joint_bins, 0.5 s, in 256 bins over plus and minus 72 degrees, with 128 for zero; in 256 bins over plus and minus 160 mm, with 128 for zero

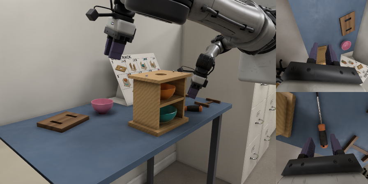R joints 82 44 -111 139 -132 73 78, 352 -135 90, 28 13 -95, 42 -91 0, 48. L joints 136 80 -122 129 88 -90 -66, 402 400 319, 27 12 -96, 90 -39 20, 26. Torso joints 332. Base. Camera -71 915 368, 57 -79 -24, -81 -59 1

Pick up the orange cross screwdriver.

122 126 127 121 122 126 129 130 128 128 128 128 128 128 128 69 128 128 128 128
